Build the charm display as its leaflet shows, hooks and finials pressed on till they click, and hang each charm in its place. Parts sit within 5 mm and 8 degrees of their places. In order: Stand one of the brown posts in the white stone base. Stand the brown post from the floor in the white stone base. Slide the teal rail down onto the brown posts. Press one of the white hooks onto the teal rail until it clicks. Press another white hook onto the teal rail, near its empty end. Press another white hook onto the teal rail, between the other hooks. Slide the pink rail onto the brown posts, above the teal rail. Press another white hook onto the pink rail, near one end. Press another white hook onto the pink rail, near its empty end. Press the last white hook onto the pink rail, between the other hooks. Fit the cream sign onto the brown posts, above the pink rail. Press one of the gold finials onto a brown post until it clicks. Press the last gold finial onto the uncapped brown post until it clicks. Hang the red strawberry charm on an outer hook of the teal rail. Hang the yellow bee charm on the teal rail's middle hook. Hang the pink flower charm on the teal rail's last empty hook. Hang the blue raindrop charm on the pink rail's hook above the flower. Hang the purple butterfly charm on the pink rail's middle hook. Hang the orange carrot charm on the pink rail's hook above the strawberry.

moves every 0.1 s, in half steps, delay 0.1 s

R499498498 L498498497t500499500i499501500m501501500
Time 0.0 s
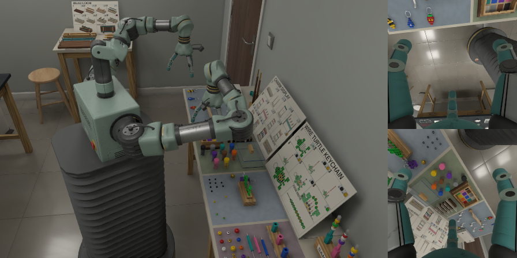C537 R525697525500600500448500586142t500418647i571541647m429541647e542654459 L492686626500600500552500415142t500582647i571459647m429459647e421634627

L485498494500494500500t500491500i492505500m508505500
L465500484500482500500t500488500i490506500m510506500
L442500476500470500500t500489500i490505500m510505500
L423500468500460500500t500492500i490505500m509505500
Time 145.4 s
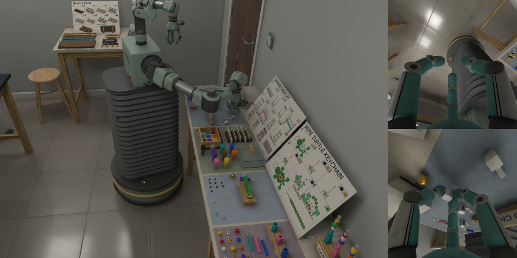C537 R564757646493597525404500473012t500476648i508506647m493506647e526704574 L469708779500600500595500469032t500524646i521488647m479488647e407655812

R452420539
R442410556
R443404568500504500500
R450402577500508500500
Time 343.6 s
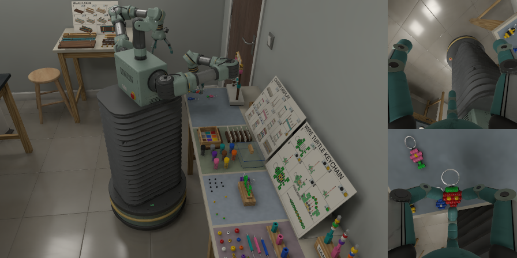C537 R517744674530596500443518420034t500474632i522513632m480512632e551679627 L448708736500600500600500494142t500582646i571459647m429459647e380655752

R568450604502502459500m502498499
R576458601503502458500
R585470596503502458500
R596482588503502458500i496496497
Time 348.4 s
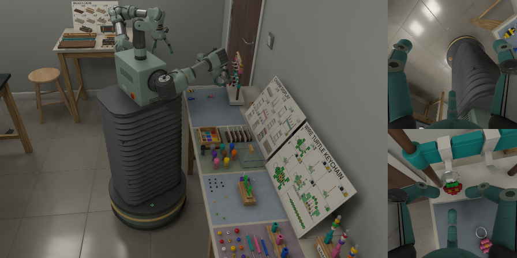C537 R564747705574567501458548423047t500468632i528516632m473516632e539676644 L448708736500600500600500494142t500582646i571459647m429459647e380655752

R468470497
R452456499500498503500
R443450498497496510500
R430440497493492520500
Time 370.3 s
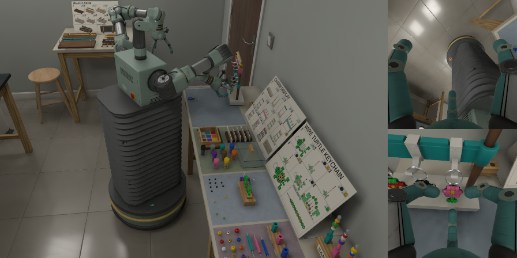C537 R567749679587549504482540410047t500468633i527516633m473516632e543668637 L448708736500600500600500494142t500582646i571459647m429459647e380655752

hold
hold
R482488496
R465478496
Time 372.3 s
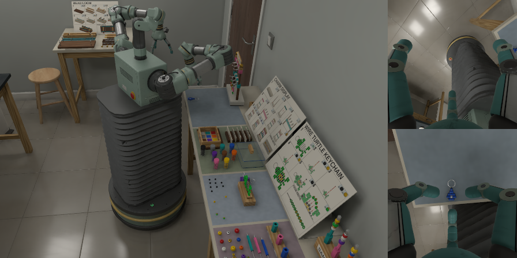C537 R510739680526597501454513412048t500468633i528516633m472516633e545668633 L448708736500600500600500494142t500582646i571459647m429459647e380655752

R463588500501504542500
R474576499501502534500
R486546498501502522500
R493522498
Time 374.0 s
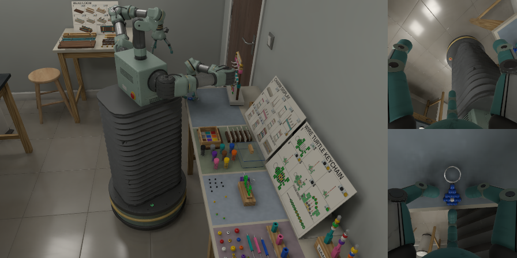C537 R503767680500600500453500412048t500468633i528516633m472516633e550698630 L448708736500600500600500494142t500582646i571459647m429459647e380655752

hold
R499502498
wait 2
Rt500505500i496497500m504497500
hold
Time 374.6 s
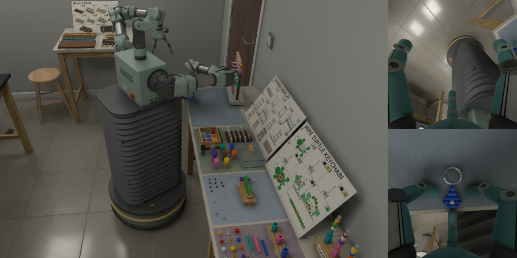C537 R503767680500600500453500412047t500469633i527516632m473516632e550699630 L448708736500600500600500494142t500582646i571459647m429459647e380655752

R500500497
Rt500506500i496498500m504498500
Rm504498500
R499500496t500505500i496498500
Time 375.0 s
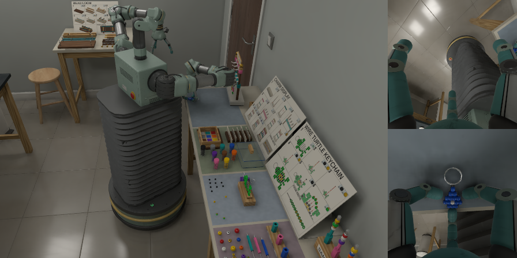C537 R503767680500600500453500412034t500476632i522513632m478513632e550699630 L448708736500600500600500494142t500582646i571459647m429459647e380655752

Ri496498501m504498501
Ri496498501m504498501
Rt500498500i501500500m501499500
Rt500500499i498499499m502499499
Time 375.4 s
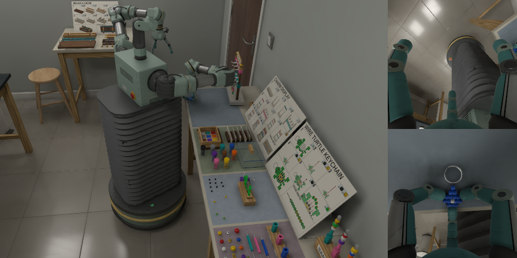C537 R503767680500600500453500412029t500478633i520511633m480511633e550699630 L448708736500600500600500494142t500582646i571459647m429459647e380655752

Rt500502498i496498497m504498497
Ri496498498m503498498
Rt500503499m503498499
Rt500502500i499498500m501499500
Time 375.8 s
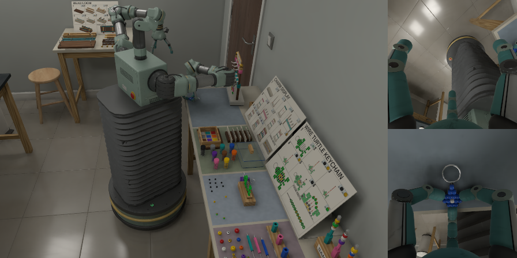C537 R503768680500600500453500412027t500478631i518511631m482510631e550699630 L448708736500600500600500494142t500582646i571459647m429459647e380655752

hold
Ri498498500
Ri497497499m502499499
Rt500503499m502498499
R499498498
R499492498
R499484498
R500470497t500502500i499497499m501499500
R500458497
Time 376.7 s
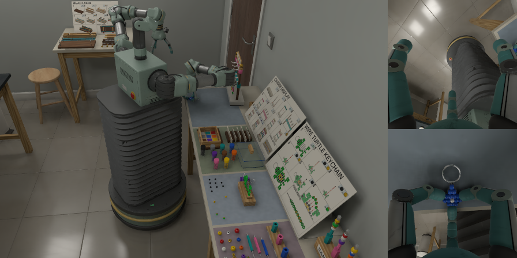C537 R503766680500600500453500412026t500478632i518511632m483509631e550697630 L448708736500600500600500494142t500582646i571459647m429459647e380655752

R505444496500500493500t500502499
R510434497500502483500
R520418497500502470500m501500499
R530406497498502461500
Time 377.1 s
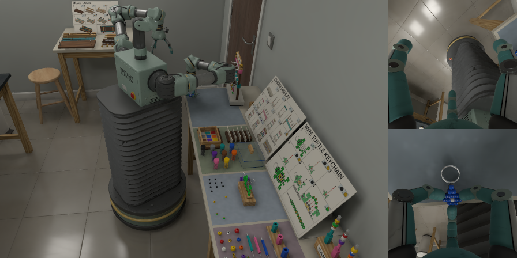C537 R504757680505600500453502412026t500478632i519510632m483509632e550688632 L448708736500600500600500494142t500582646i571459647m429459647e380655752

R541400494499502456500
R548400494499502456500i497497498m501499499e468388514
R555404494501502454500t500503498e470392503
R561406494501502454500e466400501
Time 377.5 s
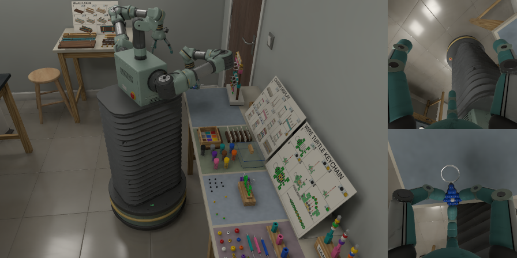C537 R511741680530595500454514413026t500478632i519510632m483509631e545669634 L448708736500600500600500494142t500582646i571459647m429459647e380655752

R568412494501502454500e464402495
R572416493499502456500
R578424494499502456500
R585432494501502454500
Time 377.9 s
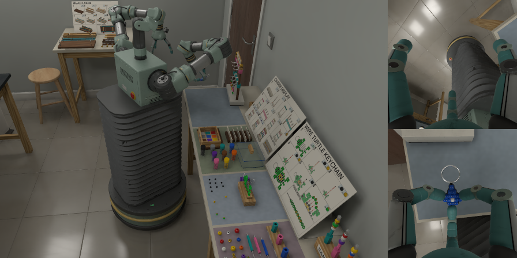C537 R522728680551586500457525413026t500478632i519510632m483509631e540656633 L448708736500600500600500494142t500582646i571459647m429459647e380655752

R592446493500502453500
R600460493500500453500
R604482492501500454500
R605500494502500456500
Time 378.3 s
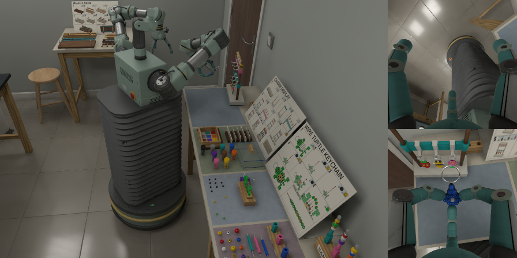C537 R540717679574568500466537413026t500478632i519510632m483509631e535644630 L448708736500600500600500494142t500582646i571459647m429459647e380655752

R594518495502502463500
R576524495501500474500
R546520495501500484500
R522510496
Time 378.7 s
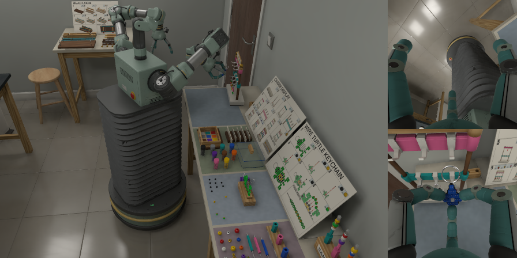C537 R556720679586552500473544414026t500478632i519511632m483509631e536647632 L448708736500600500600500494142t500582646i571459647m429459647e380655752

hold
hold
hold
Rm500498500
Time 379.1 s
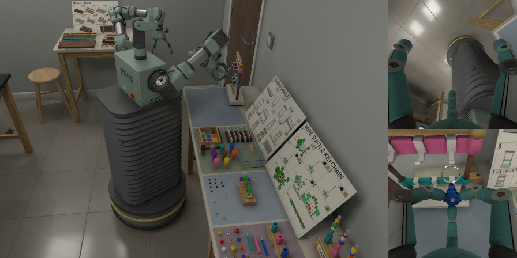C537 R558721679587550500475544414026t500478632i519511632m483509631e535647632 L448708736500600500600500494142t500582646i571459647m429459647e380655752

R502500496501500502500
R508502494
R515502494
R524500495
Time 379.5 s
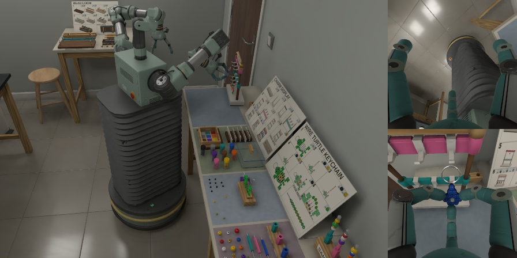C537 R558721679586550500474545414026t500478632i519511632m482508631e536647632 L448708736500600500600500494142t500582646i571459647m429459647e380655752

R528500497
R528498497
R523498498
hold
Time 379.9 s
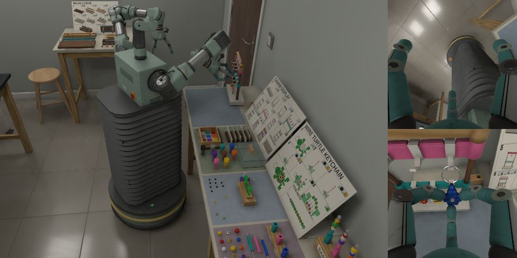C537 R563721679586550500474545414026t500478632i519511632m482508631e538648629 L448708736500600500600500494142t500582646i571459647m429459647e380655752

R508500497
R503504498
R505506496
R506508498
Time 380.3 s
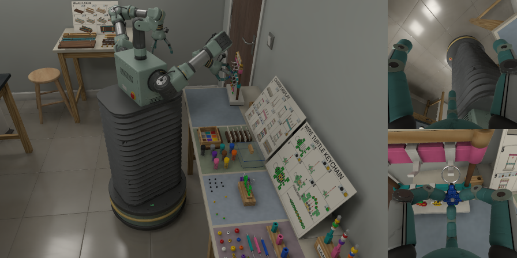C537 R564722679586550500474545414026t500478632i519511632m482508631e539649629 L448708736500600500600500494142t500582646i571459647m429459647e380655752

R508508497
R508508497
R505506496
Ri497496497m502500499
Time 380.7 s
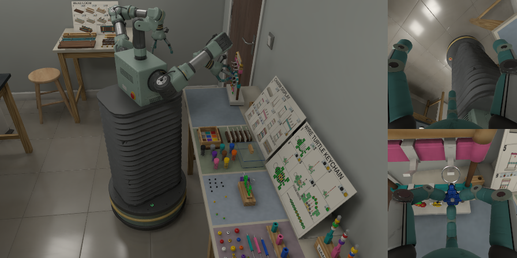C537 R566724679586550500474545414026t500478632i519511632m482508631e540650629 L448708736500600500600500494142t500582646i571459647m429459647e380655752

hold
hold
hold
hold
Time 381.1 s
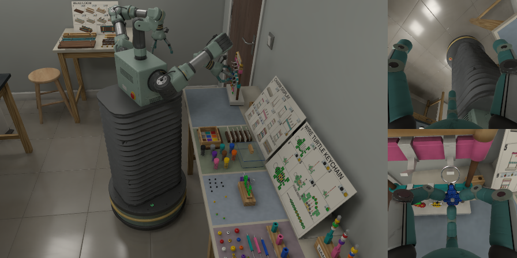C537 R566724679586550500474545414026t500478632i519510632m482509631e540651629 L448708736500600500600500494142t500582646i571459647m429459647e380655752

hold
R498498497
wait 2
Rt500501500i498498499m501500500
Rt500499500i499500500m501500500
Rt500498500i501501500m499501500
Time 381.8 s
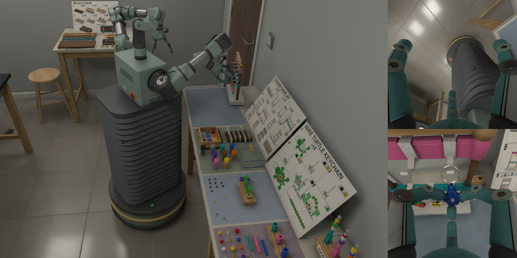C537 R566724679586550500474545414027t500477632i519511632m483509631e540651629 L448708736500600500600500494142t500582646i571459647m429459647e380655752

Rt500497500i503501500m497501500
Rt500497500i504502500m496502500
Rt500493500i507504500m492505500
Rm492505500
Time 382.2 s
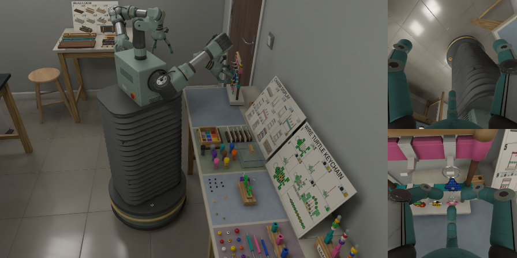C537 R566724679586550500474545414034t500474632i522512632m480510631e540651629 L448708736500600500600500494142t500582646i571459647m429459647e380655752

Rm494504501
Rt500498500m497503501
hold
hold
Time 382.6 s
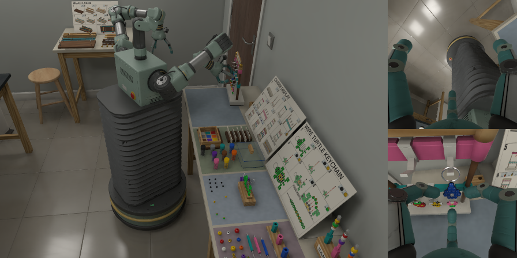C537 R566724679586550500474545414047t500468632i527515632m473516632e540651629 L448708736500600500600500494142t500582646i571459647m429459647e380655752

hold
R498496497
R482486496t500504500i496498500m504498500
R463476498
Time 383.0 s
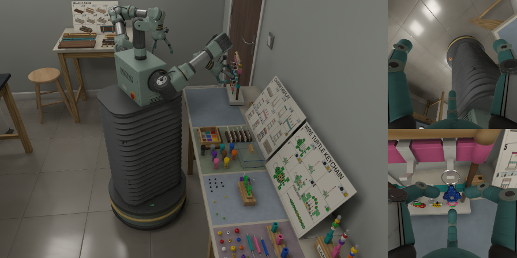C537 R565724679586550500474545414045t500469632i526515632m473516632e540650629 L448708736500600500600500494142t500582646i571459647m429459647e380655752

R449466498m504498500
R446460498t500506500i496498500m504498500
R456442498m504498500
R473424498i496498500m504497500
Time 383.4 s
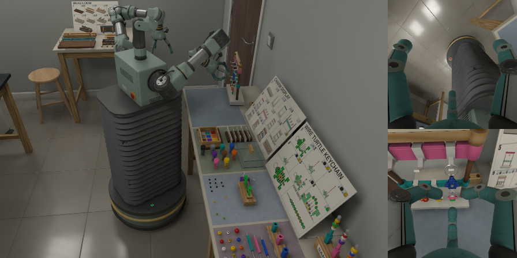C537 R557718679586550500474545414033t500476632i522512632m478513632e535645631 L448708736500600500600500494142t500582646i571459647m429459647e380655752

R495398496t500503500i496498500m504497500
R512382496t500503500m504497500
R518384497t500503500i496498500m504498500
R515402496t500503500i496498500m504498500
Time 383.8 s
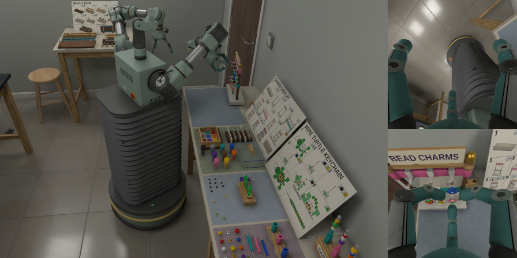C537 R557700679586550500474545414024t500479632i518510632m483510632e531634623 L448708736500600500600500494142t500582646i571459647m429459647e380655752

R508438497t500503500m504498500
Rt500504500i496498500m504498500
Rt500504500i496498500m504498500
R500496497t500504500i496498500m504498500
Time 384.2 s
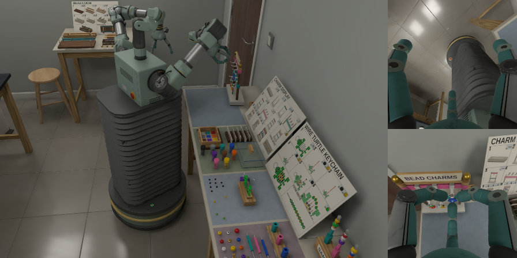C537 R558692679586551500474544414014t500484633i513508632m488507633e530630620 L448708736500600500600500494142t500582646i571459647m429459647e380655752

Rt500504500i496498500m504497500
Rt500504500i496497500m504497500
Rt500504500i496497500m504497500
Rt500505500i496497500m505498500 B500500495
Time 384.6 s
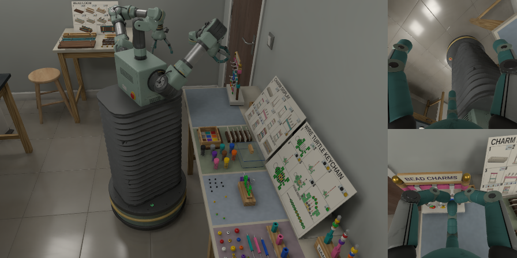C537 R558692679586550500474545414004t500489633i509505632m492504633e529630620 L448708736500600500600500494142t500582646i571459647m429459647e380655752

Rt500505500i496498500m504498500 B500500484
Rt500505500i496498500 B500500469
Rt500501499i498499499m503499498 B499500454
Rt500503498i496498497m505497497 B499500441
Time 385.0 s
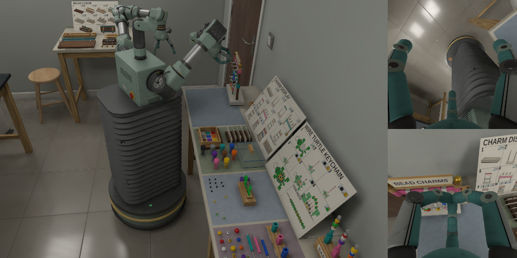C537 R561692671586550495469545416000t500492634i507504634m494504634e529630615 L454708735500600500599500488142t500582646i571459646m429459647e386655754

Rm506497496 B499500430
Ri496498497 B499500424
Rt500503498 B499500421
B499499422
